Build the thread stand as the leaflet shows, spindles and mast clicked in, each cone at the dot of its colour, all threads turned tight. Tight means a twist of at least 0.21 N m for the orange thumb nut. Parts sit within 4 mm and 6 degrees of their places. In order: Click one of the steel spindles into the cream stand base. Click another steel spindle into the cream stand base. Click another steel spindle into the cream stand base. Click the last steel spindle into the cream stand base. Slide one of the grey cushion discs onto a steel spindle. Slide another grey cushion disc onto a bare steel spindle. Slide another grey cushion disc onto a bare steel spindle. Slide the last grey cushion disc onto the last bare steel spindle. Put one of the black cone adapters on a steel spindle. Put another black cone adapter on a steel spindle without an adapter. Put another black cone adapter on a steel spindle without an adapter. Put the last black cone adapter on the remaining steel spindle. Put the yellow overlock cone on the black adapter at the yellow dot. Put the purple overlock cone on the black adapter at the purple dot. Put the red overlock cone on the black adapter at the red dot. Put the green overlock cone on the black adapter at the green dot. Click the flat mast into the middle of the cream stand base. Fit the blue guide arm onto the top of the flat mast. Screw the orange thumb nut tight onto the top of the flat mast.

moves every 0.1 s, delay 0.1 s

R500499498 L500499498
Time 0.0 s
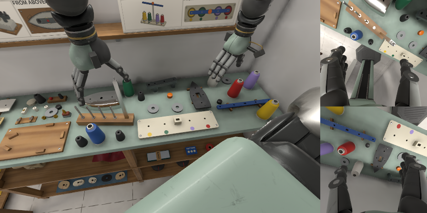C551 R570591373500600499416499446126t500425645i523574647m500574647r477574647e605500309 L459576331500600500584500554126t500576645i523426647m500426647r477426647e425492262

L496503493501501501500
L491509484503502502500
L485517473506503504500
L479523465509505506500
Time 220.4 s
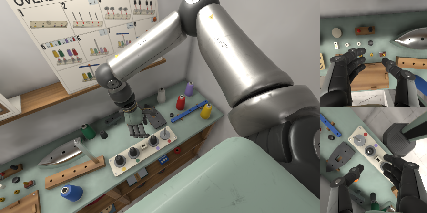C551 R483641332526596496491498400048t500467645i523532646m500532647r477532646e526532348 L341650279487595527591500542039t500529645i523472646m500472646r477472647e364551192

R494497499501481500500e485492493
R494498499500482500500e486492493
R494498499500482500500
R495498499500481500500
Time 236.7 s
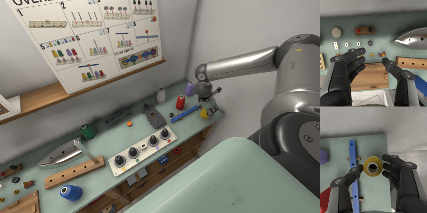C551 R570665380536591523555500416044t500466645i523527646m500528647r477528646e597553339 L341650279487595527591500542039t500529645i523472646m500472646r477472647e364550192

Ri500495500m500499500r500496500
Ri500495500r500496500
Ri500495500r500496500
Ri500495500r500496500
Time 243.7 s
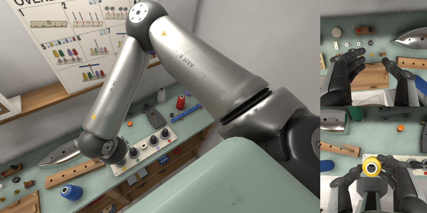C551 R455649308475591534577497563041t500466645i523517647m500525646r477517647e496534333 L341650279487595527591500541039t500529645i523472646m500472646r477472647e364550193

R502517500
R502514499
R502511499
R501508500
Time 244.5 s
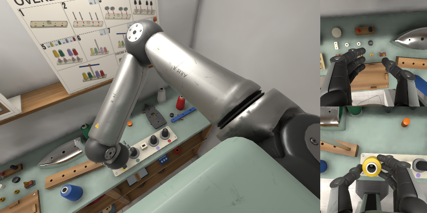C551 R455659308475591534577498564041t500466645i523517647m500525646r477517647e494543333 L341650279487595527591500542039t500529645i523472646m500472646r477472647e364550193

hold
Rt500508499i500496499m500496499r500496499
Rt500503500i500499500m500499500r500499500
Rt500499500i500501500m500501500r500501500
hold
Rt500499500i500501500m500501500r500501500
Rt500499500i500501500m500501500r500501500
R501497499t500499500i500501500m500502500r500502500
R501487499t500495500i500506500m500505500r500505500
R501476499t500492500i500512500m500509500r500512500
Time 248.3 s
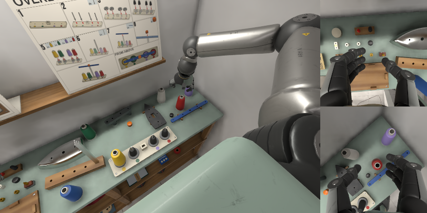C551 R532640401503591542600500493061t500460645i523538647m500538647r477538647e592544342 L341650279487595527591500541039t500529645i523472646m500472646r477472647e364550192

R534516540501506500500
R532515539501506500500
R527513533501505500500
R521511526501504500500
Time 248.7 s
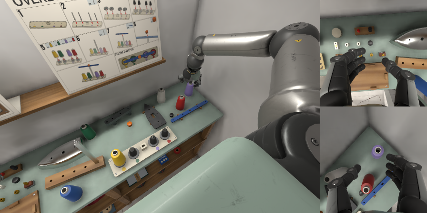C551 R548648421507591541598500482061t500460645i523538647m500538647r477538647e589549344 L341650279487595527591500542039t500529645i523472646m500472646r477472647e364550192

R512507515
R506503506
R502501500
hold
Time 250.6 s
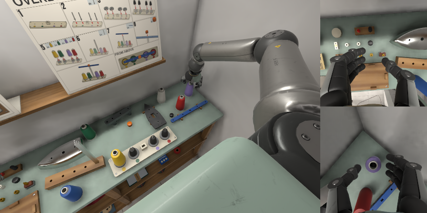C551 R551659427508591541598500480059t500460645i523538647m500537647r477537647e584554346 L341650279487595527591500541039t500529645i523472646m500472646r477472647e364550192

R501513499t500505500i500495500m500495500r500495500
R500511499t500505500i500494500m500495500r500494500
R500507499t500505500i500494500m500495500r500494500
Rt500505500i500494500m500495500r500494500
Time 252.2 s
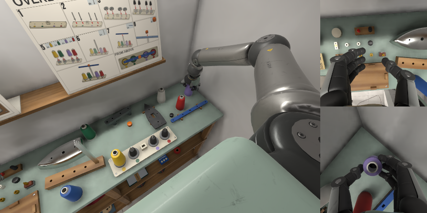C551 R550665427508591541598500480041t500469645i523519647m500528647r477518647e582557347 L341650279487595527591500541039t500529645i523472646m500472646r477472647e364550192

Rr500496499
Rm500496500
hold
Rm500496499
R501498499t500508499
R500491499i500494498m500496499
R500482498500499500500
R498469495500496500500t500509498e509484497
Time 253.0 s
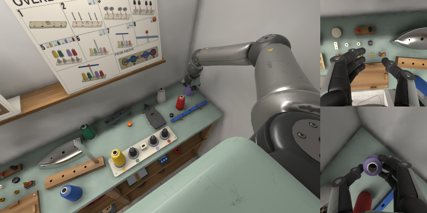C551 R551664427508591541598500480041t500469645i523519647m500528646r477517647e582557347 L341650279487595527591500541039t500529645i523472646m500472646r477472647e364550192

R496460491499492499500m500495499e513479495
R490454485497488499500t500510498r500496499
R486454479495486500500
R481455474494485500500
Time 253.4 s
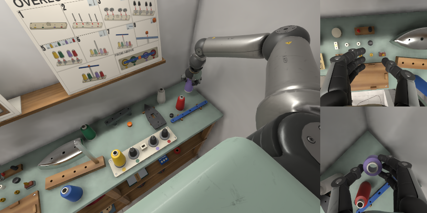C551 R548649424505591541600499491041t500469645i523519647m500528647r477517647e589549344 L341651279487595527591500542039t500529645i523472646m500472646r477472647e364550192

R478461470494484499500
R475465467493483499500
R474471465493483500500
R473477464494483501500
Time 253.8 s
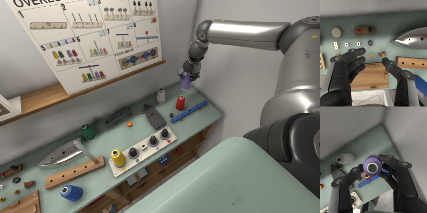C551 R539632411496594533599499515041t500469645i523519647m500528647r477517647e595543340 L341651279487595527591500541039t500529645i523472646m500472646r477472647e363550192

R472481462495482502500
R472486460496481502500e501494498
R472491459497481502500e501494498
R472494459498482503500
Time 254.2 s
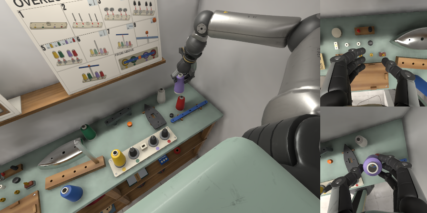C551 R525623393486596524590502544041t500469645i523519647m500528647r477517647e598540338 L341650279487595527591500541039t500529645i523472646m500472646r477472647e364550192

R473497458499482503500
R473501456501482504500
R475503456503483504500
R476505455504482504500
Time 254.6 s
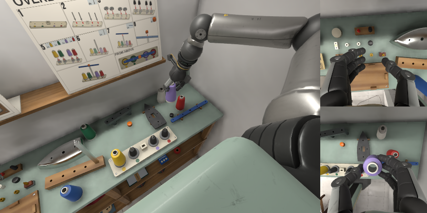C551 R515622377477595519577505564041t500469645i523519647m500528647r477517647e599540337 L341650279487595527591500542039t500529645i523472646m500472646r477472647e364550192

R476507454504482504500
R477509453505483503500e494501504
R478511452505484503500e490498506
R478514452504485502500e486502510
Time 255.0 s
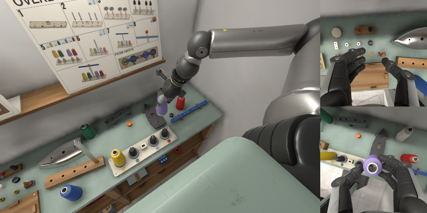C551 R504625358468593519557503582041t500469645i523519647m500528647r477517647e599542337 L341650279487595527591500542039t500529645i523472646m500472646r477472647e364550193

R480516454504486502500e479503513
R484517462502489501500e479503513
R489517472501492501500
R494512484500495501500
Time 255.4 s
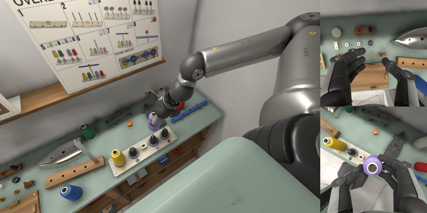C551 R495632339462591517539499592041t500469645i523519647m500528647r477517647e592542342 L341650279487595527591500542039t500529645i523472646m500472646r477472647e364550193

R499506494
R502502498500499500500
hold
hold
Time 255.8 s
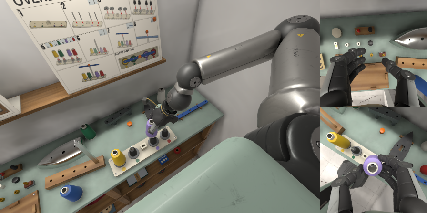C551 R494636334461591515535499594041t500469645i523519647m500528647r477517647e589544344 L341650279487595527591500541039t500529645i523472646m500472646r477472647e364550192

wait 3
R501499500
R501500500
R501500500
hold
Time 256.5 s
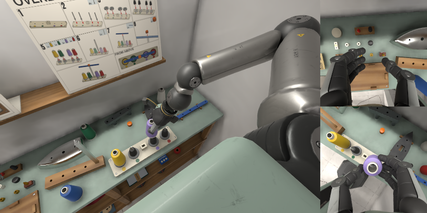C551 R494636335461591515535499594041t500469645i523519647m500528647r477517647e589544344 L341650279487595527591500541039t500529645i523472646m500472646r477472647e364550192

hold
R501503501499500497500
R501507502499500495500
R501510501
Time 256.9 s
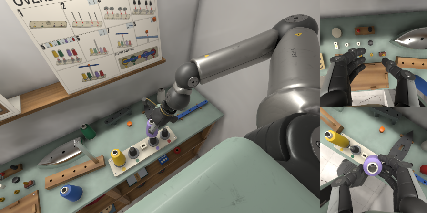C551 R493637335463592515535499594041t500469645i523519647m500528647r477517647e588544345 L341650279487595527591500542039t500529645i523472646m500472646r477472647e363550193

R502512499
R502513499
R502515499500500500500
R502517499
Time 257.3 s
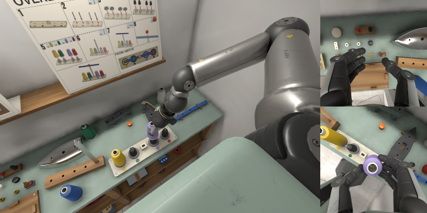C551 R494644335465593514535499594041t500469645i523519647m500528647r477517647e585547346 L341650279487595527591500541039t500529645i523472646m500472646r477472647e364550192

R501519499
R501519499
R501520499
R502517500e495505502
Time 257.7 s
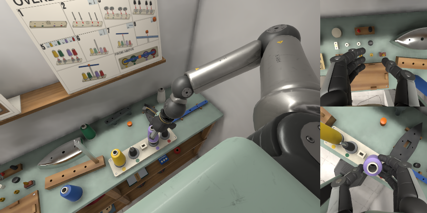C551 R494651335465593514535499594041t500469645i523519647m500528647r477517647e584551347 L341650279487595527591500542039t500529645i523472646m500472646r477472647e364550192

R502514499e495503502
R501509500e497505500
R501508499
hold
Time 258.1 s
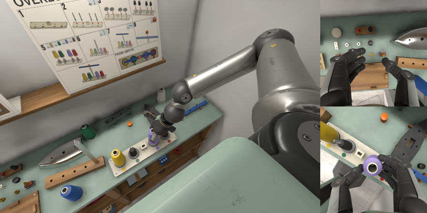C551 R494658335465593514535499594041t500469645i523519647m500528647r477517647e582553347 L341650279487595527591500542039t500529645i523472646m500472646r477472647e364550193

R501501499
Rt500510497r500498499
hold
Rt500507498i500496499m500496499
Rt500502500i500498500m500498500r500499500
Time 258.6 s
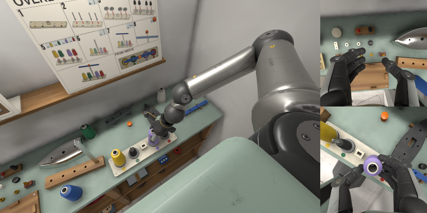C551 R494658335465593514535499594041t500470645i523519647m500528647r477517647e582554347 L341650279487595527591500542039t500529645i523472646m500472646r477472647e364550193

R501498499t500499500i500501500m500501500r500500501
Rr500501500
Rt500499500m500501500
Rt500499500i500501500m500501500r500502500
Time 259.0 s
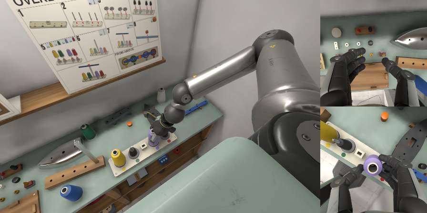C551 R494658335465593514535499594044t500468645i523521647m500529647r477518647e582554347 L341650279487595527591500542039t500529645i523472646m500472646r477472647e364550192

R501497500t500499500m500501500r500502500
R501488500t500495500i500505500m500505500r500506500
R501477500t500492500i500511499m500508500r500512500
R502471503500502500500t500490500i500516499m500510500r500517500
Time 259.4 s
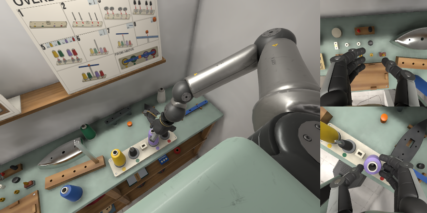C551 R494655335465593514535499594049t500465645i523524647m500532647r477521647e583553347 L341650279487595527591500541039t500529645i523472646m500472646r477472647e364550192

R504470509500505500500t500493500m500506500r500515500
R510474523500509500500t500497500
R517479537500513501500t500501500m500499500r500504500
R521486545500516501500m500499500
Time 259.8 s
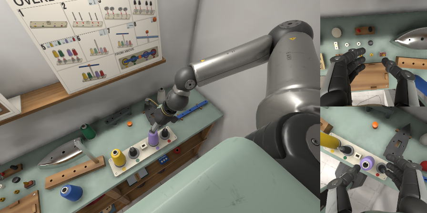C551 R497643343466592518544499590063t500458645i523538646m500539647r477537647e588547345 L341650279487595527591500542039t500529645i523472646m500472646r477472647e364550193

R524493547500517501500t500502500
R525501545501518501500e514500491
R527507542501519501500e510501494
R527509539501518500500
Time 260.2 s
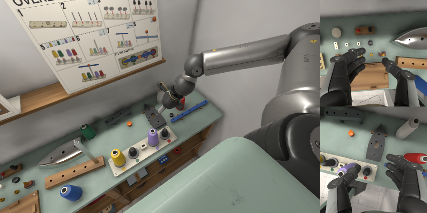C551 R507641363470592526566500576061t500460645i523538646m500538647r477538647e597547339 L341650279487595527591500541039t500529645i523472646m500472646r477472647e363550192

R529509539501519501500
R531509540502519501500
R531509540502518501500
R531508541501517501500
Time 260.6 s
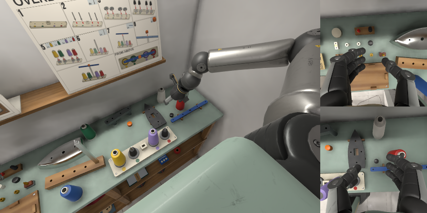C551 R521646383479591535586500551061t500460645i523538646m500538647r477538647e602549336 L341650279487595527591500541039t500529645i523472646m500472646r477472647e364550192

R531508542501516500500
R527508536501513500500
R522508528501510500500e493499504
R514505517
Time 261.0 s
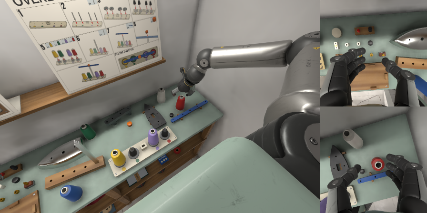C551 R532650398485591539594501535061t500460645i523538646m500538647r477538647e601550336 L341650279487595527591500542039t500529645i523472646m500472646r477472647e364550192

R506502507501502500500
hold
hold
hold
hold
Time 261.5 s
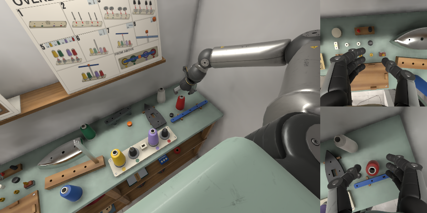C551 R534651401487591540595500531061t500460645i523538646m500538647r477538647e600550337 L341650279487595527591500542039t500529645i523472646m500472646r477472647e364550192

hold
R500496494
R499493490
R500496489
R500501491
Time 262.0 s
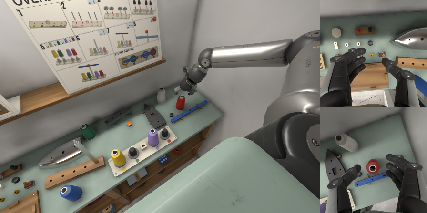C551 R534650399487591540595500531061t500460645i523538646m500538647r477538647e602550336 L341650279487595527591500541039t500529645i523472646m500472646r477472647e364550192

R501504494
hold
R501501499
hold
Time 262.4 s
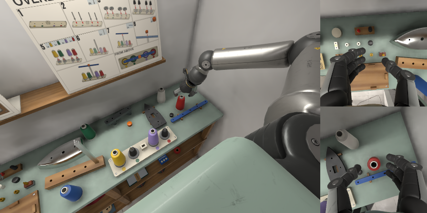C551 R534651397487591540595500531061t500460645i523538646m500538647r477538647e602550336 L341650279487595527591500542039t500529645i523472646m500472646r477472647e364550192

hold
hold
hold
R501507499
R501514499
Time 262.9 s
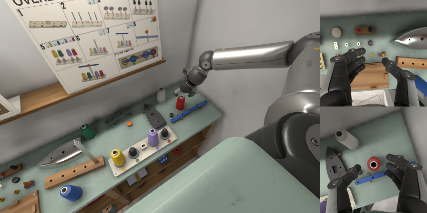C551 R534651397487591540595500531061t500460645i523538646m500538647r477538647e602550336 L341650279487595527591500541039t500529645i523472646m500472646r477472647e364550192

R501518499
R500517500t500502500i500498500m500498500r500498500
R501516499t500505500i500495500m500495500r500495500
R501514498m500495500
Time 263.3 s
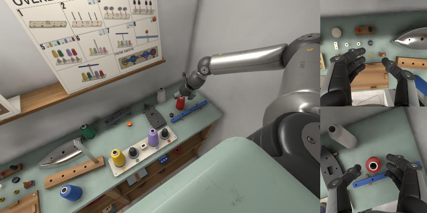C551 R534658397487591540595500531060t500460645i523538646m500538647r477537647e600552337 L341650279487595527591500542039t500529645i523472646m500472646r477472647e364550192

R501513498t500505500i500495500m500495500r500495500
R501512499t500505500i500495500m500495500r500494500e497508502
Rt500505500i500495500m500495500
R501502499t500505500i500495500m500494500r500494500
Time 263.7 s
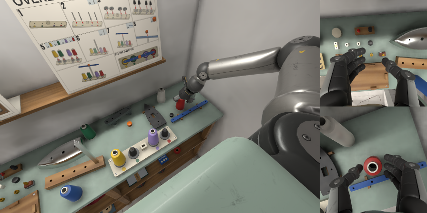C551 R534664397487591540595500531049t500465645i523532646m500532647r477532647e599555338 L341650279487595527591500542039t500529645i523472646m500472646r477472647e364550192

Rt500505500i500495500m500494500r500494500
Rt500501500i500495500m500494500r500494500
Ri500495500m500500499r500494500
Ri500495500m500500499r500494499
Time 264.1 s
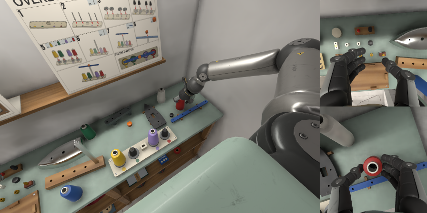C551 R534665397487591540595500531042t500468645i523526646m500528647r477525647e599556338 L341650279487595527591500542039t500529645i523472646m500472646r477472647e364550192

Ri500495500r500494499
Ri500495500r500495500
Ri500495500r500496500
Ri500499500r500501500
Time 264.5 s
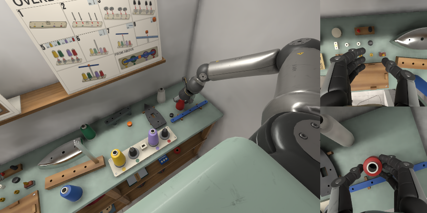C551 R534665397487591540595500531044t500468645i523521647m500529647r477519647e599556338 L341650279487595527591500542039t500529645i523472646m500472646r477472647e364550192

Rt500505499m500498500r500499499
Rt500509498i500498499m500496500r500497499
Ri500497499
Ri500496499m500496499r500496499
Rr500495499
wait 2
R500492499
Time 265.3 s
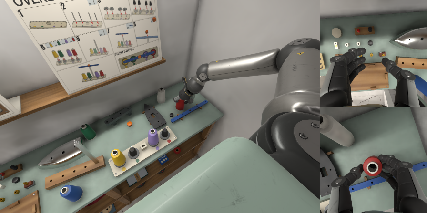C551 R534665397487591540595500531041t500469645i523520647m500528647r477519647e599556338 L341650279487595527591500541039t500529645i523472646m500472646r477472647e364550192

R499484499500499500500
R496474494500497498500
R491469487500494496500
R483469479500491493500t500508498r500495498
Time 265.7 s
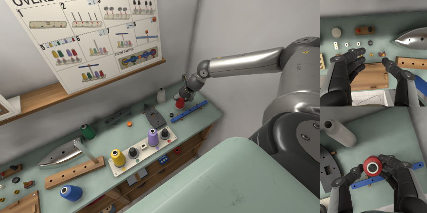C551 R533659396487591540594499533041t500469645i523520647m500528647r477519647e600554337 L341650279487595527591500541039t500529645i523472646m500472646r477472647e364550192

R476471471500488491500t500509498i500496499m500495499
R475472467499486490500t500510498i500495499r500494498
R477473465499486490500
R480474461498485494500t500510498m500494499e488487507
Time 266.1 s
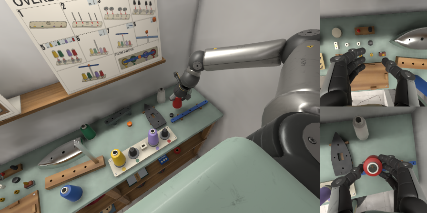C551 R525647385491592538587488549041t500469645i523520647m500528647r477518646e597550339 L341650279487595527591500542039t500529645i523472646m500472646r477472647e364550192

R483477457498484498500i500495498e498490501
R486482455498485503500e510496493
R486487455498486507500e517501488
R485490453498486509500e519503486
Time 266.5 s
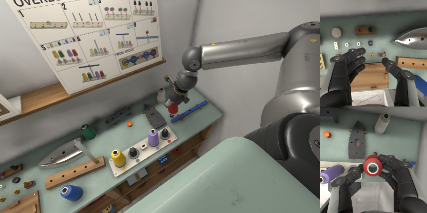C551 R517636365484593533571487569041t500469645i523520646m500528647r477517646e599547338 L341650279487595527591500541039t500529645i523472646m500472646r477472647e364550192

R485493454498487509500
R487499462499491507500
R491504472499494504500
R495505484499496502500
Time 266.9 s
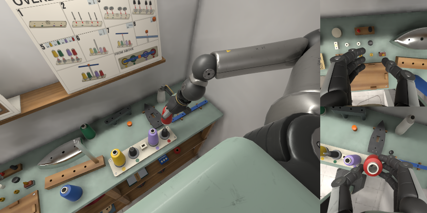C551 R511634349470591529561495579041t500469645i523520646m500528647r477517646e603548335 L341650279487595527591500542039t500529645i523472646m500472646r477472647e363550193

R498504493
R501502498
hold
hold
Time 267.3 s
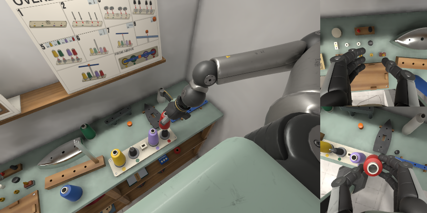C551 R509636345467591527558497581041t500469645i523520646m500528647r477517646e604549335 L341650279487595527591500541039t500529645i523472646m500472646r477472647e364550192

hold
hold
R501503501498500498500
R501507501496500496500
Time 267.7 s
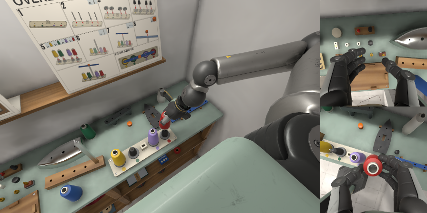C551 R509636345468591526558497581041t500469645i523520646m500528647r477517646e604549335 L341650279487595527591500542039t500529645i523472646m500472646r477472647e364550193

R500509500
R501510500499500498500
R502510499
R502510499
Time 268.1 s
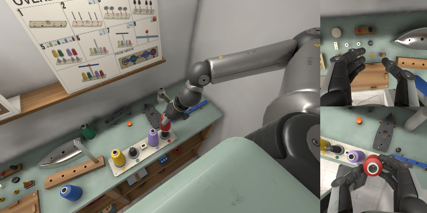C551 R509641345472593523558498581041t500469645i523520646m500528647r477517646e600549337 L341650279487595527591500541039t500529645i523472646m500472646r477472647e364550192

R501513499
R501516499
R501518500
R501518499
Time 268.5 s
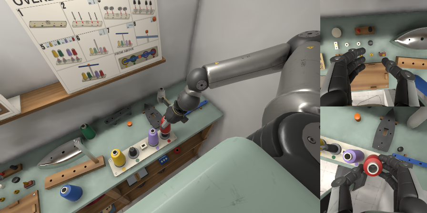C551 R509647345472593523558497581041t500469645i523520646m500528647r477517646e599551338 L341650279487595527591500542039t500529645i523472646m500472646r477472647e364550192

R501518499
R501517499
R501513499
R501510499
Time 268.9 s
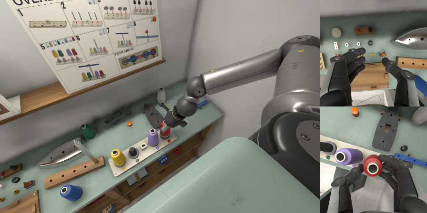C551 R509655345472593523558498581041t500469645i523520646m500528647r477517646e597554339 L341650279487595527591500541039t500529645i523472646m500472646r477472647e364550192

R501509498
R501507499e496501502
R501504500e497499502
hold
